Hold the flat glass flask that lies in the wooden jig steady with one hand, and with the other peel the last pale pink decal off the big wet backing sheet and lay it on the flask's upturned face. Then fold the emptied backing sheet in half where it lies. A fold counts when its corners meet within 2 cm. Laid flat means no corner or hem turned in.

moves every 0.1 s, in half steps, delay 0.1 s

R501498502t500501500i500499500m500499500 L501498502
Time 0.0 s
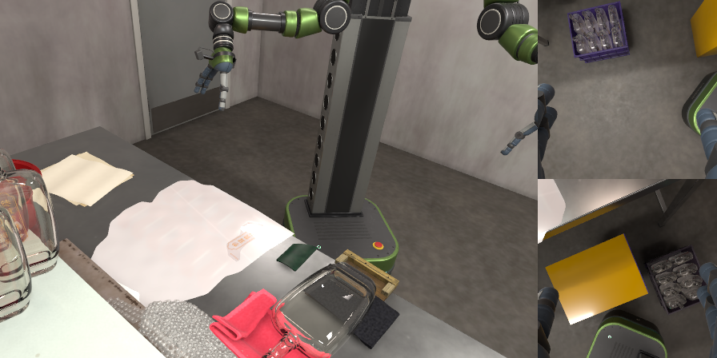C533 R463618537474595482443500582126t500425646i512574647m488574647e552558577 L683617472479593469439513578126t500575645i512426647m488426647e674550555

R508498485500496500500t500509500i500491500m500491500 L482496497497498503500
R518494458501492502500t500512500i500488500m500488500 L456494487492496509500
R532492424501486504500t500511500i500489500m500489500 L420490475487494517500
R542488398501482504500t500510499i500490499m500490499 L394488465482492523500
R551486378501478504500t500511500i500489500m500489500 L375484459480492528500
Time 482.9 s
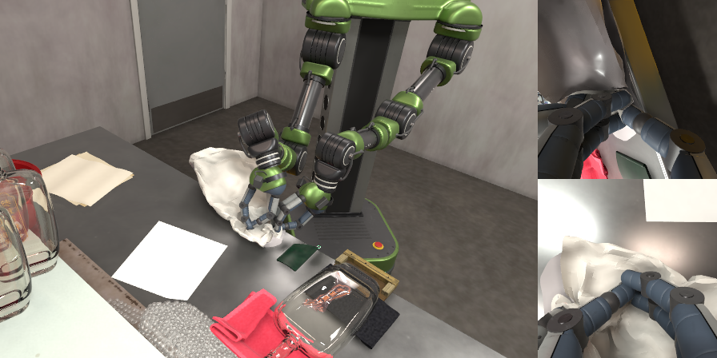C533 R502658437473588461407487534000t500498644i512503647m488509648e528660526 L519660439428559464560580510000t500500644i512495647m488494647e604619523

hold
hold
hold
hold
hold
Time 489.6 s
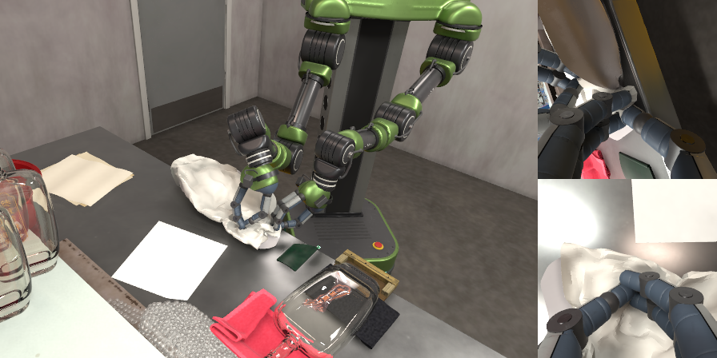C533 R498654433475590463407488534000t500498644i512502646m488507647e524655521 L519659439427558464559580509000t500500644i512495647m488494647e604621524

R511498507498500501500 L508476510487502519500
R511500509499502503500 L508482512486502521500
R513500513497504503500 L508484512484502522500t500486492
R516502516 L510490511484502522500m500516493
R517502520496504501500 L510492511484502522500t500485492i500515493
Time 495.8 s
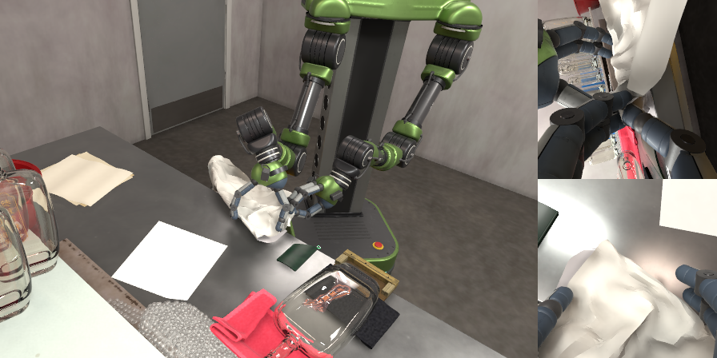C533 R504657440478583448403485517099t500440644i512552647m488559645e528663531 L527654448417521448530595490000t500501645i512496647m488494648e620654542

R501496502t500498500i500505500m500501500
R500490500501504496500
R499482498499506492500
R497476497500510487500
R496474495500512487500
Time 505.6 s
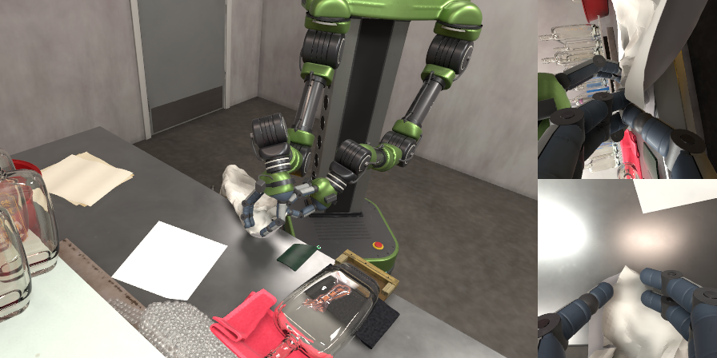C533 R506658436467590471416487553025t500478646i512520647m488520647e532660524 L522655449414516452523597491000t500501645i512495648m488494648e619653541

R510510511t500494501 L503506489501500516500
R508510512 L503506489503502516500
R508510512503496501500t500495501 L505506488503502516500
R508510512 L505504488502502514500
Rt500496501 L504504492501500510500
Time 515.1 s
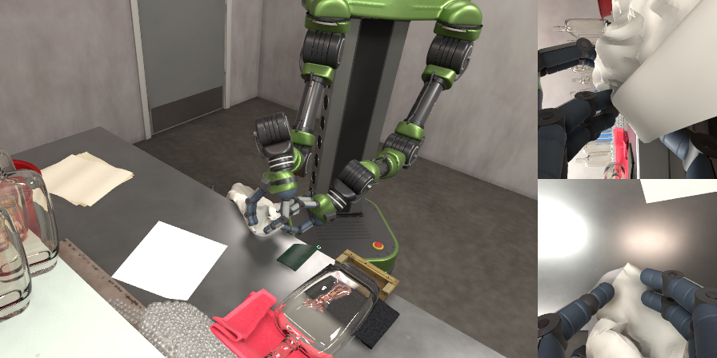C533 R508658438467590470415486551024t500479646i512520646m488520647e533661526 L523661445412504453509599493017t500517646i512483647m488483646e622655541

Lt500495500i500505500m500504500
Lt500495500i500506500m500504501
Lt500495500i500506500m500504501
Lt500495500i500506500m500505500
Lt500494500i500506500m500506500
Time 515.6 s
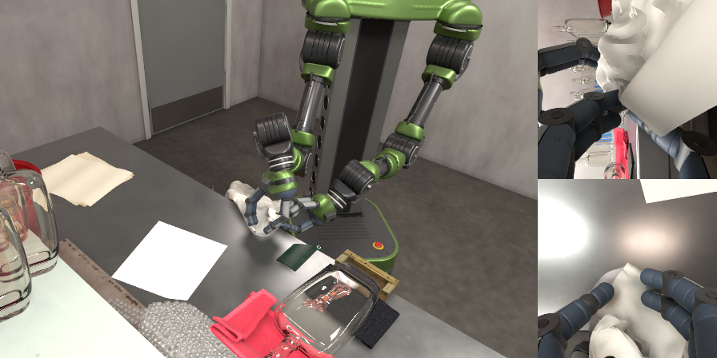C533 R508658438467590470415486551024t500479646i512520646m488520647e533661526 L523661445412504453509599493004t500509646i512489647m488488647e622655541

Lt500494499i500507499m500506499
Lt500494500i500507500m500506500
Li500508499m500506500
Lt500498499m500506499
Rm500500499 Lt500494497i500507497m500503498
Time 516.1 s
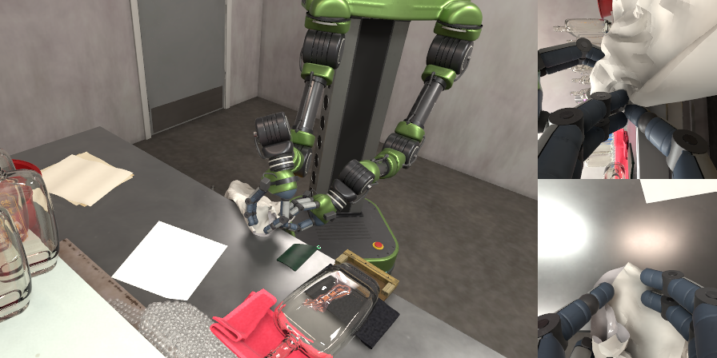C533 R508658438467589470415486551024t500479646i512520646m488520647e533661526 L523661445412504453509599493000t500506647i512493649m488494648e622655541

Rt500497500 Lt500485492i500514493m500510495
Rm500501500 Lt500476488i500520490m500516492
Lt500472484i500523487m500519490
Rt500499500 Lt500474484
Rt500504500i500498500m500498500
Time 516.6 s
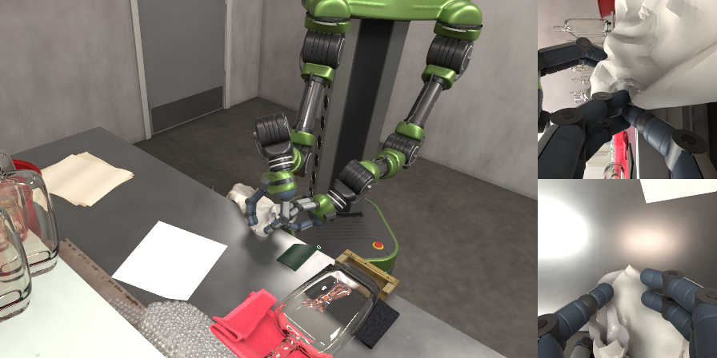C533 R507659438467590470415486551024t500479645i512520646m488520646e533661526 L523661445412504453509599493000t500503646i512494648m488498646e622655541

Rt500508498i500495499m500495499 Lt500476485i500523488
Rt500510497i500493498m500493498
Rt500507498
Rt500502500i500498500m500496500 L501498502
Rt500499501i500501501m500498500
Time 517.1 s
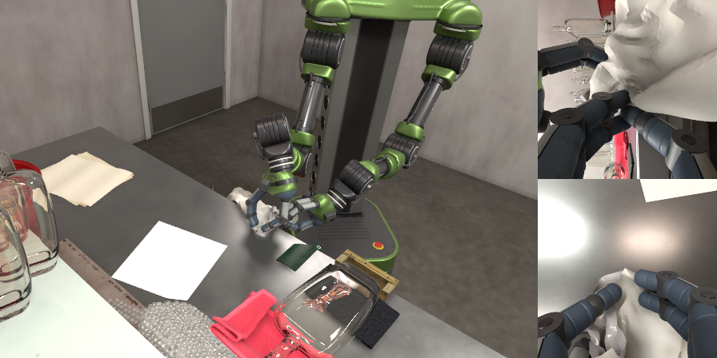C533 R507659438467590470415486551012t500487643i512514644m488517645e533662526 L522661445412504453509599493000t500503646i512495648m488498646e622655541

Rt500498501
Rt500498501m500499500
Rt500498501
Ri500501501
Rm500500501
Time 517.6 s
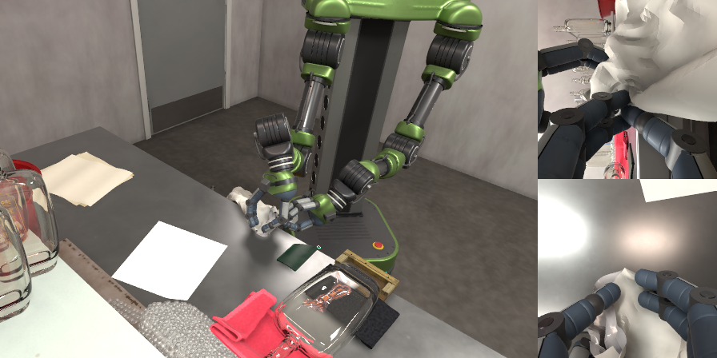C533 R507659438467590470415485551014t500485644i512515646m488517646e533661526 L522661445412504453509599493000t500503646i512495648m488498646e622655541

hold
hold
hold
hold
Rt500498501
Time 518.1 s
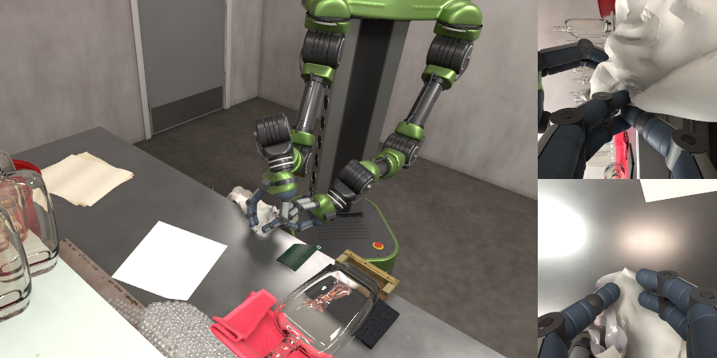C533 R507659438467590470415485551015t500485644i512516646m488517646e533661526 L522661445412504453509599493000t500503646i512495648m488498646e622654541

hold
Ri500501500
hold
hold
hold
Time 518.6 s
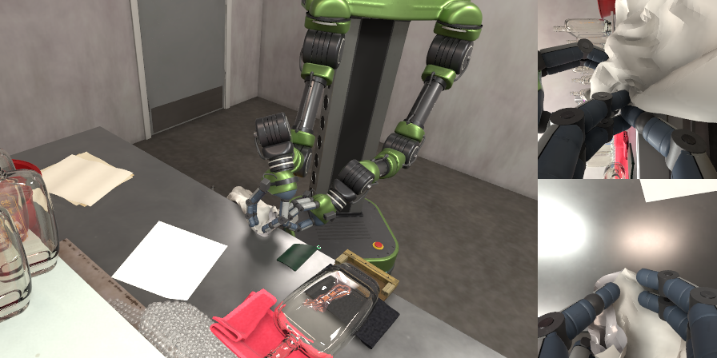C533 R507659438467590470415485551015t500484644i512517646m488517646e533661526 L522661445412504453509599493000t500503646i512495648m488498646e622654541

hold
hold
hold
hold
R501506502
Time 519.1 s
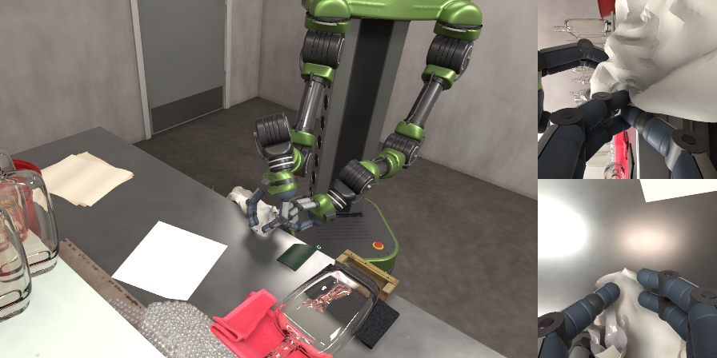C533 R507659438467590470415485551015t500484644i512517646m488517646e533661526 L522661445412504453509599493000t500503646i512495648m488498646e622654541

R501510502
hold
R501512502
hold
hold
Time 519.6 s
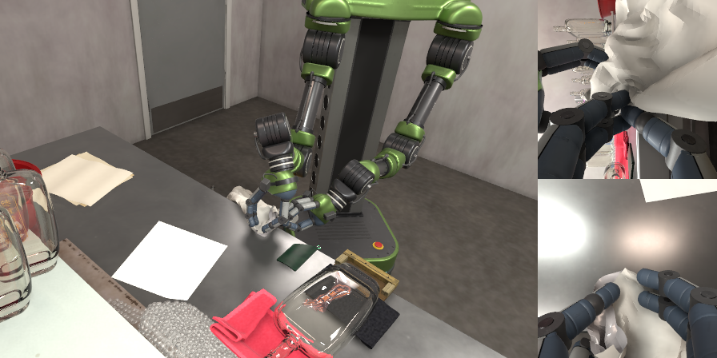C533 R507659438467589470415485551015t500484644i512517646m488517646e533662526 L523661445412504453509599493000t500503646i512495648m488498646e622654541

hold
Lt500482489i500517491m500511494
Lt500500496i500501496m500496498
Lt500517500i500486499m500484501
Lt500521500i500482499m500479501
Lt500522502i500481500m500480502
Lt500510501i500491500m500490501
hold
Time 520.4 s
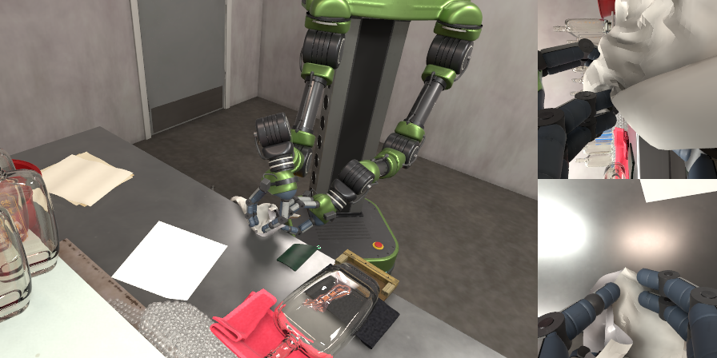C533 R507659438467589470415485551015t500485644i512517646m488517646e533662526 L522661445412504453509599493024t500521645i512480646m488480646e622654541

Lt500499500
hold
hold
hold
hold
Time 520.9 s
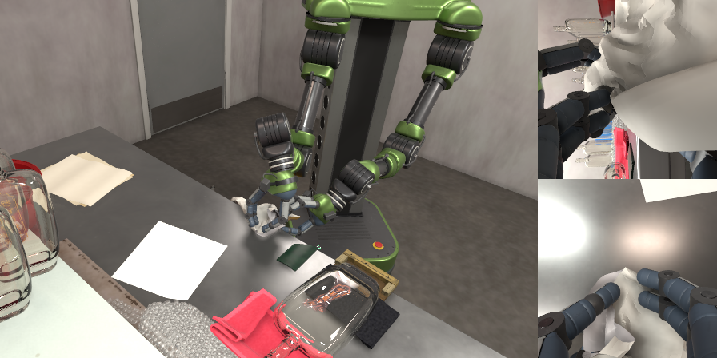C533 R507659438467589470415485551015t500485644i512517646m488517646e533662526 L523661445412504453509599493031t500524646i512477646m488476647e622654541

hold
hold
hold
L508498504
L515498506
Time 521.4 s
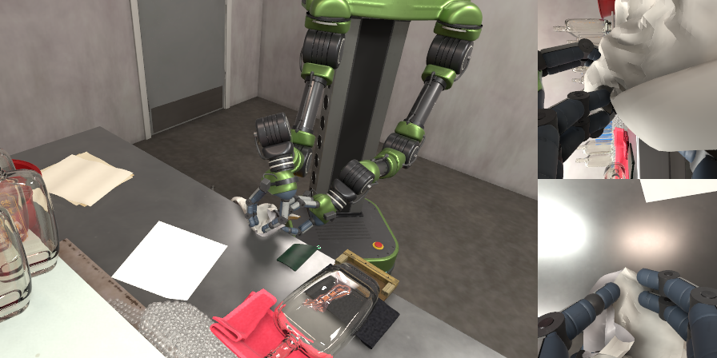C533 R507659438467589470415485551015t500485644i512517646m488517646e533662526 L523661445412504453509599493030t500524646i512477646m488476647e622654541

L520498508
L521496508
L521496508
L524498509
L526496510501502502500
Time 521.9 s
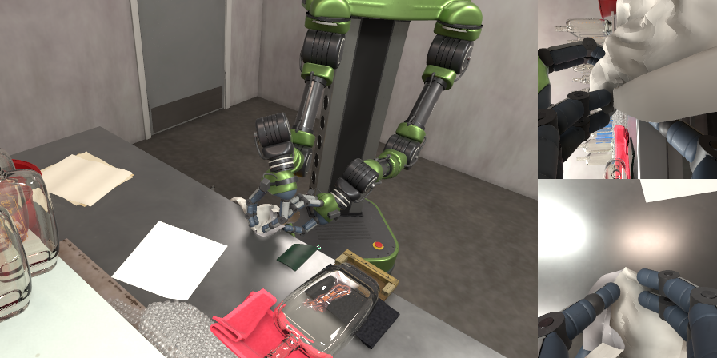C533 R507659438467589470415485551015t500485644i512517646m488517646e533662526 L526661447412504453509599493030t500524646i512477646m488476647e624657542

L533496510501506502500
L537494511500508500500
L542494512500510500500
L542494512500510500500
R501512502 L544494511500510500500
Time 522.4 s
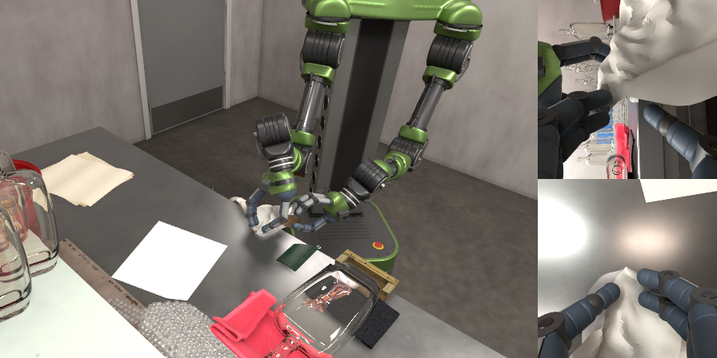C533 R507659438467589470415485551015t500485644i512517646m488517646e533662526 L532660449410504456508599493030t500524646i512477646m488476647e628660544

L544496511500510500500
L542494512498510501500
L530496509
hold
L507498502
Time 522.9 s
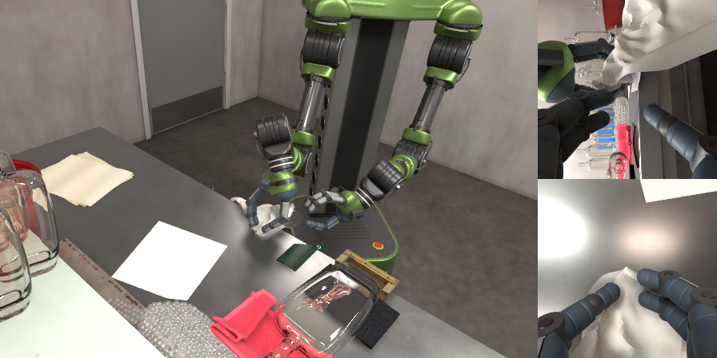C533 R507659438467589470415485551015t500485644i512517646m488517646e533662526 L540659451408504462507599492030t500524646i512477646m488476647e633662545

hold
hold
hold
hold
hold
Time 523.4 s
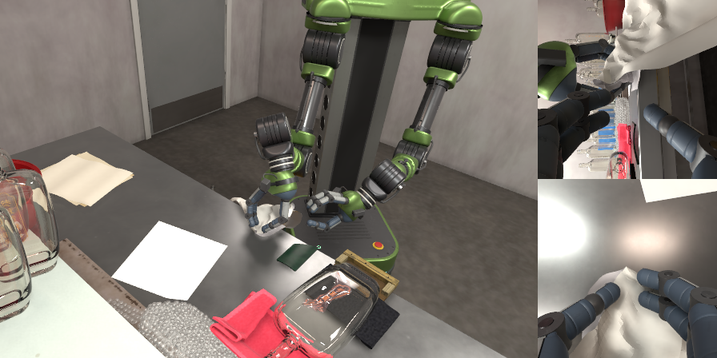C533 R507659438467589470415485551015t500485644i512517646m488517646e533662526 L541659451407504462507599491030t500524646i512477646m488476647e633662546

hold
hold
hold
hold
R504512505500498500500 L497502499500504506500t500495500i500505500m500506500
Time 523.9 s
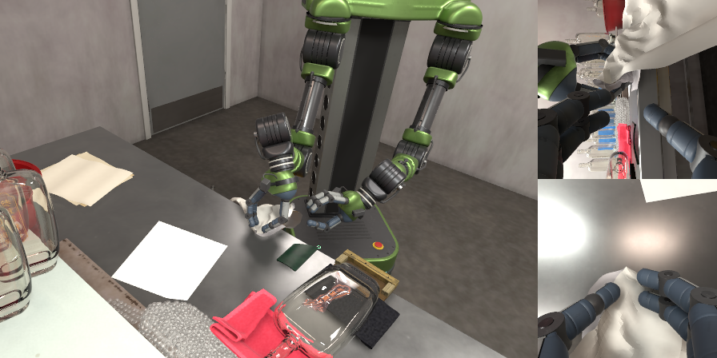C533 R507659438467589470415485551015t500485644i512517646m488517646e533662526 L541659451407504462507599491030t500524646i512477646m488476647e633662546

R506512506498496501500 L494506496499508511500
R509512510 L491510492499512517500t500495500
R510512511498496501500 L491510492497512518500t500499500i500501500m500501500
R513512513500494500500 L491510492496514520500t500494498i500504499m500505498
R511512513500494500500 L491510492495512518500t500498500i500503500m500502500
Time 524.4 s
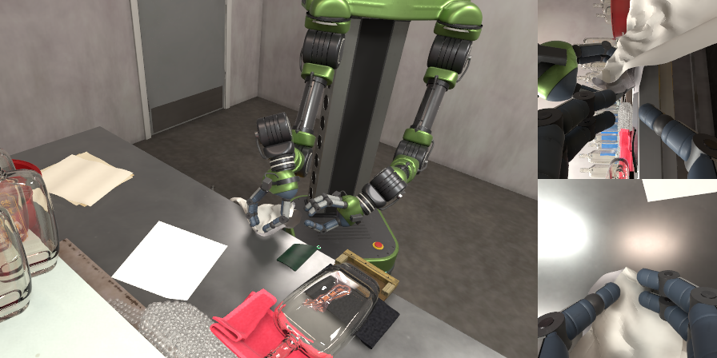C533 R508659439466589468414485550016t500485644i512517646m488517646e533662528 L539660450406497467500600491020t500519646i512481646m488482647e634662544

R511512513500494500500 L491510492496512520500t500495499i500503499m500504499
R510512511498496501500 L491510492497512518500t500492497i500506498m500507498
R509512510 L494506496498508513500t500501501i500500501m500500501
R506512506500498500500 Li500499501m500498501
Lt500505502
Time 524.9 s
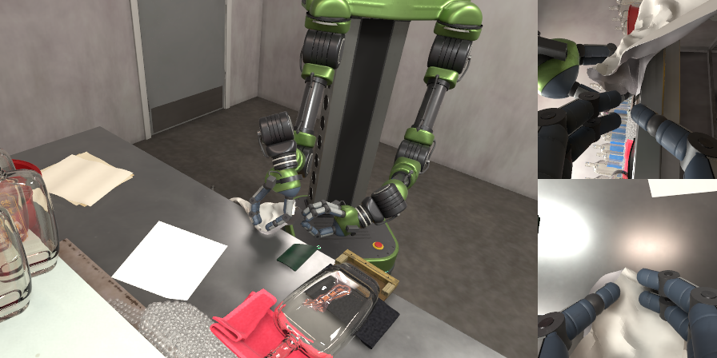C533 R510659440466587465413485547016t500485644i512517646m488518646e534664529 L537662449404484476486598489008t500512643i512486645m488488645e634659541

hold
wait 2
L491504499
L482508497
L473510496
L471510495
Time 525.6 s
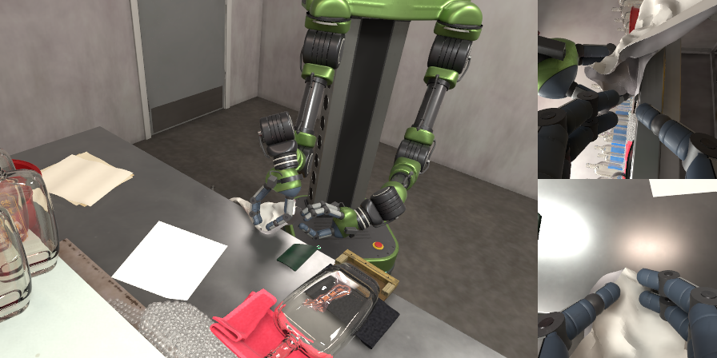C533 R510659440466587465413484546016t500485644i512517646m488518646e534664530 L536663449404483476485598489015t500517645i512484646m488484647e633659540

L472510497
L473508496
L477504495
L478502497
L480500496
